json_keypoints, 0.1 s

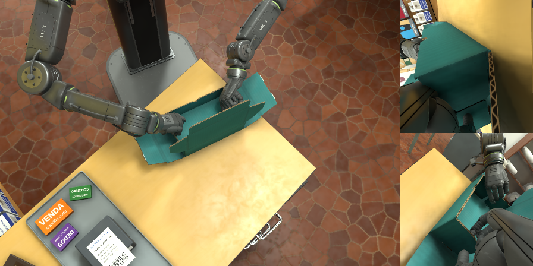R 509 -104 32, 10 0 -99, -2 100 0, 8, tips 14 27 90, 14 58 91, 5 36 55, -8 34 49, -19 34 44. L 548 106 35, 88 9 -47, -10 100 0, 0, tips 14 -33 91, 16 -44 91, 6 -38 52, -9 -36 47, -18 -35 42. Base. Camera 940 -221 1184, -31 16 -94, 42 91 1
{"right": {"points": [496.5, -103.4, 151.5, 508.8, -117.5, 32.1, 508.2, -89.8, 32.0], "thumb": [14.1, 26.7, 90.0], "index": [14.2, 57.7, 90.9], "middle": [5.3, 36.4, 54.9], "ring": [-8.0, 34.4, 49.4], "little": [-18.6, 34.4, 44.3]}, "left": {"points": [442.5, 95.3, 91.5, 547.1, 115.7, 35.5, 549.0, 95.8, 35.4], "thumb": [14.0, -32.9, 91.2], "index": [16.2, -44.3, 91.0], "middle": [5.6, -38.3, 52.3], "ring": [-8.6, -35.9, 46.7], "little": [-18.2, -35.1, 42.3]}, "base": [0.0, 0.0, 0.000]}

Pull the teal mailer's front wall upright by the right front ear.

{"right": {"points": [496.5, -103.2, 150.9, 508.8, -120.6, 31.5, 508.1, -86.3, 31.4], "thumb": [13.8, 20.5, 91.1], "index": [13.6, 58.3, 91.9], "middle": [5.3, 36.4, 61.3], "ring": [-8.0, 33.4, 54.4], "little": [-18.6, 33.3, 46.3]}, "left": {"points": [439.9, 96.1, 81.9, 546.8, 116.3, 30.5, 548.7, 96.4, 30.5], "thumb": [18.0, -53.7, 75.5], "index": [19.8, -28.2, 77.7], "middle": [5.3, -37.5, 52.6], "ring": [-8.7, -36.1, 46.4], "little": [-17.8, -35.1, 42.3]}, "base": [0.0, -0.1, 0.000]}
